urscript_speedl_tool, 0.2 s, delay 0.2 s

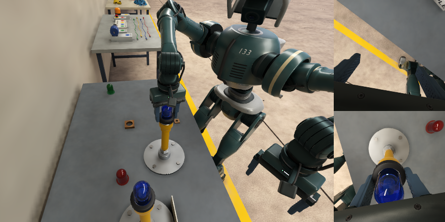R 17 433 461, -1 100 0, -94 0 -34, 58. L 290 440 203, 0 100 0, -57 0 82, 110. Base. Camera 684, 3 66 75, 100 -4 0

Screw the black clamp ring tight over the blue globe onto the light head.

speedl(in_tool([0.000, 0.000, 0.000, 0.00, 0.00, 0.00]), a=5) # right
rq_move(91) # right
speedl(in_tool([0.000, 0.000, 0.000, 0.00, 0.00, 0.00]), a=5) # left
rq_move(0) # left
set_base([0.000, 0.000, 0.00])
